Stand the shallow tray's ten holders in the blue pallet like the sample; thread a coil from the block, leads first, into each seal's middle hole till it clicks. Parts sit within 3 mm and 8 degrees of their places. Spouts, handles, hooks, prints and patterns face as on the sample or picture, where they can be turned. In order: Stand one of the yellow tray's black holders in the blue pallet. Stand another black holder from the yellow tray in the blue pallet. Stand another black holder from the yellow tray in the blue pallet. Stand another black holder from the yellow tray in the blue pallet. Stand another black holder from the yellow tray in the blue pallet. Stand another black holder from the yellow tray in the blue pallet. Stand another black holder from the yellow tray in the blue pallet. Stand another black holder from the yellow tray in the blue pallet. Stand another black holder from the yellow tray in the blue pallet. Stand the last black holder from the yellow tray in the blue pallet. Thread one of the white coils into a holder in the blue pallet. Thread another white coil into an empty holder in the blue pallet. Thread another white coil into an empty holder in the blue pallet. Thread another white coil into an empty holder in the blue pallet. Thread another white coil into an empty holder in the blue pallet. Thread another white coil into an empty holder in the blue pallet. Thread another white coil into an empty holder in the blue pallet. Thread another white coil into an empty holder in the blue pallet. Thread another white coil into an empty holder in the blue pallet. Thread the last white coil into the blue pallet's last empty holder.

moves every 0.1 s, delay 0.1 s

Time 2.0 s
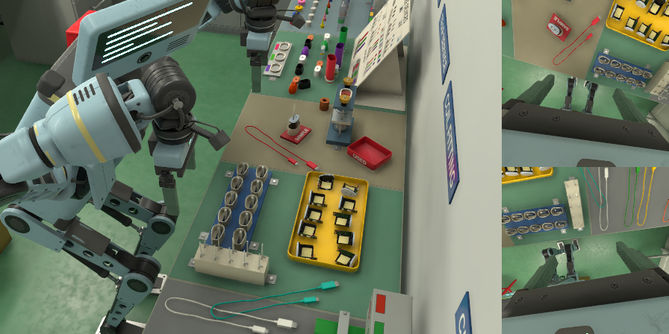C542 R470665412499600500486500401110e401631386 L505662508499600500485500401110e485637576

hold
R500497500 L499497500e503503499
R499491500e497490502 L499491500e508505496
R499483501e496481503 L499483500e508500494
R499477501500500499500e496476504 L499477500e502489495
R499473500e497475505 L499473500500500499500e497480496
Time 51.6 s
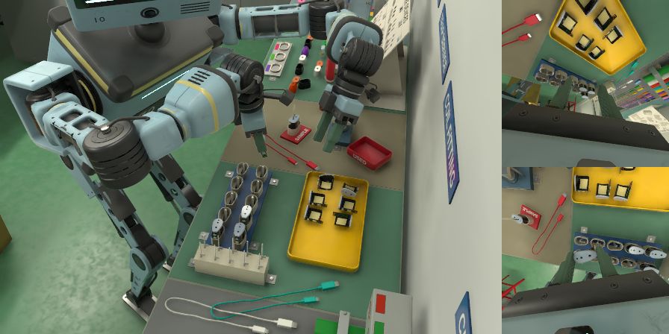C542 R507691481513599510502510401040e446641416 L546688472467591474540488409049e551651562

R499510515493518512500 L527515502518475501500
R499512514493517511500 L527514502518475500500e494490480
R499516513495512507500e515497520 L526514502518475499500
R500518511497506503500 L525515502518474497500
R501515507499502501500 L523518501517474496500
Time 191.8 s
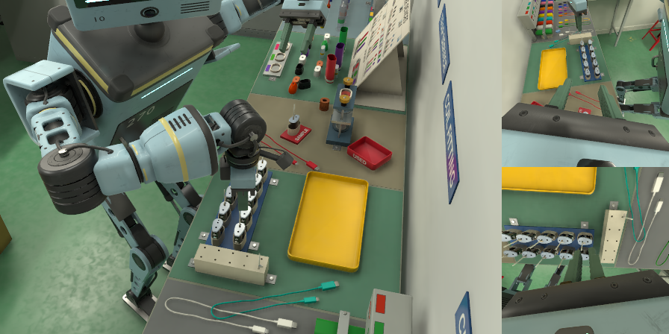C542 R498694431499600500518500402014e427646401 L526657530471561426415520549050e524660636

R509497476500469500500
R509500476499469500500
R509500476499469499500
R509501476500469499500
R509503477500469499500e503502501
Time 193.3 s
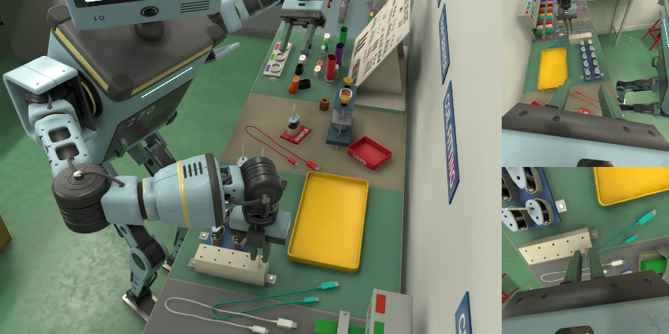C542 R507711410500600499598500478014e429657401 L526657530471561426415520549050e524660637

hold
hold
hold
R500499500
R500492500
R500482500
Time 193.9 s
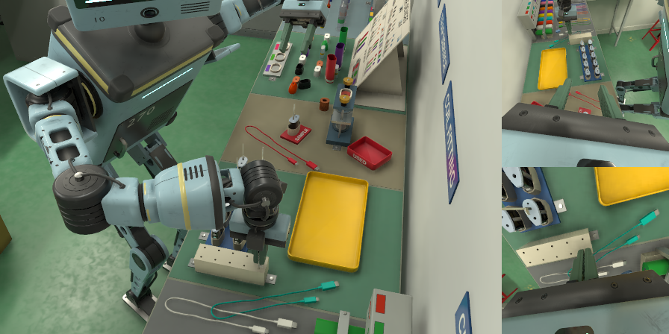C542 R507712410500600499598500478001e429658401 L526657530471561426415520549050e525660636

R500469500500501500500
R499461502500505500500
R495468506500516500500
R492480511500526500500e494487499 Le500500500
R488490515500530501500e492490498
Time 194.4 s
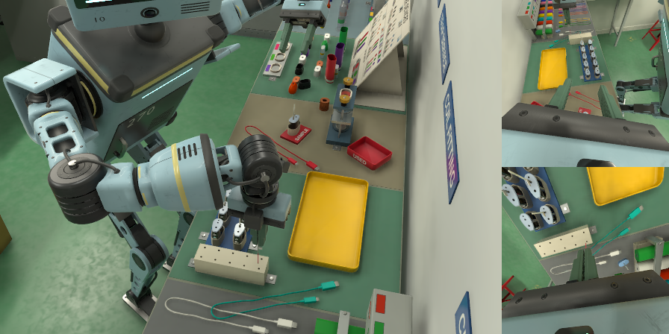C542 R505695412500600499590500457001e428650401 L526657530471561426415520550050e525660636

R486496518501530501500e492495497
R485499519501530501500e490497496
R485500519500530500500
R485500519500531500500
R485501519501531501500
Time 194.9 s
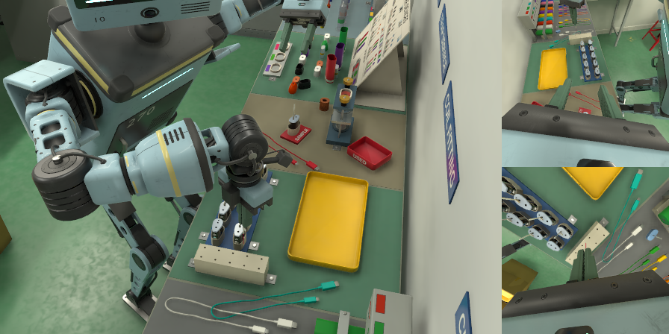C542 R497694421499600499557500418001e423648399 L526657530471561426415520550050e524660636

R486499519501531501500
R486500519500531501500e494494499
R485500519500530501500e494494499
R485501518501529501500e494495499
R487502516500525500500
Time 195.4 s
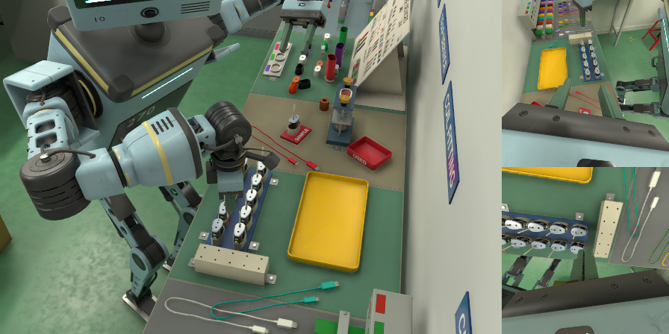C542 R488695433498600500497500400001e419646398 L526657530471561426415520549050e524660636

R489503515500519500500
R492505511500510500500
R494506507
R497506503
R499504501
